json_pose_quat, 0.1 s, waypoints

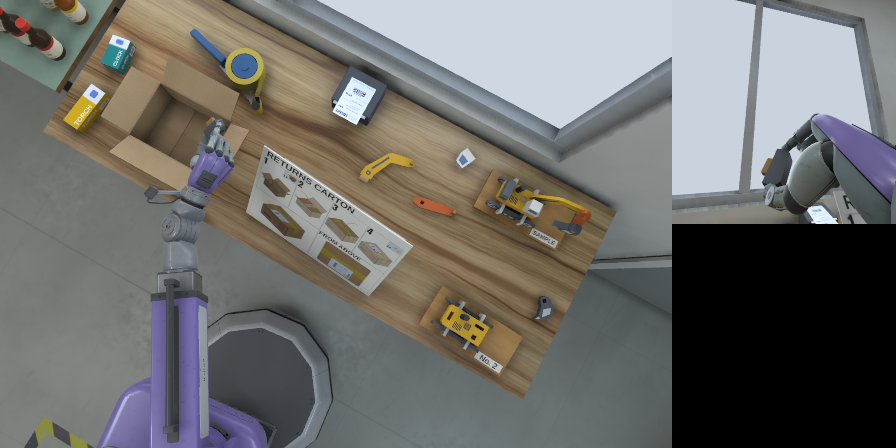R 713 264 321, 85 33 -41, 52 -48 70, 27, tips 15 13 122, 15 77 123, 7 33 70, -8 29 65, -17 31 57. Base. Camera 525 -111 1416, 10 4 -99, 39 -92 1
{"arm": {"position": [0.713, 0.264, 0.321], "rotation": [0.137, 0.680, 0.491, 0.527], "gripper": 0.027, "thumb": [0.015, 0.013, 0.122], "index": [0.015, 0.077, 0.123], "middle": [0.007, 0.033, 0.070], "ring": [-0.008, 0.029, 0.065], "little": [-0.017, 0.031, 0.057]}, "base": [0.000, 0.000, 0.000]}

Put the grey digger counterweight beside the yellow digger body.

{"arm": {"position": [0.722, 0.233, 0.327], "rotation": [0.161, 0.675, 0.500, 0.518], "gripper": 0.012, "thumb": [0.015, 0.026, 0.120], "index": [0.016, 0.063, 0.122], "middle": [0.007, 0.032, 0.070], "ring": [-0.008, 0.029, 0.064], "little": [-0.016, 0.031, 0.058]}}
